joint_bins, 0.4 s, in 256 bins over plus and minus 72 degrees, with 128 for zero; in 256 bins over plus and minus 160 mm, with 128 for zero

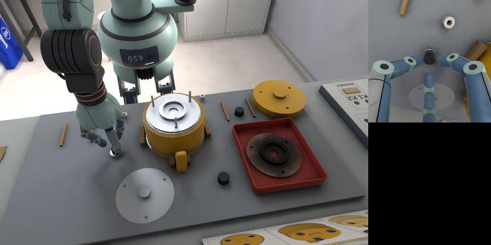R joints 9 37 97 2 39 -96, 504 -79 61, 0 0 -100, 7 100 0, 28, tips 0 -22 147, 19 11 147, -20 11 147. Torso joints 273. Base. Camera 881 52 518, -66 9 -74, 16 99 -2

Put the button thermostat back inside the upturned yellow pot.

128 129 128 128 127 129 50 128 128 128 128 128 128 128 128 128 128 128 128 128
